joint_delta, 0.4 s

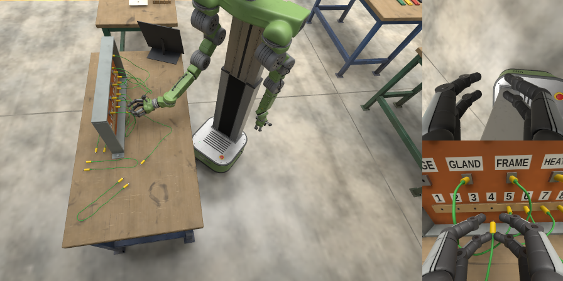R joints 2 -38 73 39 85 47 -7, 555 -376 947, 68 -67 -30, -70 -71 0, 22, tips 18 -19 146, 18 19 147, -18 9 143, -18 -9 143. L joints -17 -53 36 20 1 -24 -153, -147 274 571, -27 11 -96, 96 1 -27, 40, tips 18 28 147, 18 -28 147, -18 -28 147, -18 28 147. Torso joints 805. Base. Camera 1001 457 2112, -44 -24 -87, -60 80 8

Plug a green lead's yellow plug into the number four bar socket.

R524535489479512472495501t500500500i500500500m500484492r500515492 L500500500500500500500501t500500500i500500500m500500500r500500500 B500500500
